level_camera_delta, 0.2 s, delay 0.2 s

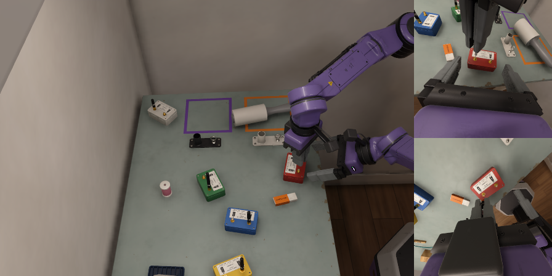R 167 926 704, 0 100 0, 68 0 73, 8. L 211 956 715, -83 51 22, 26 0 97, 94. Base. Camera 1815, -6 76 65, 100 8 0

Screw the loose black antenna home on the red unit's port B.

R500508500500500500492 L484525504
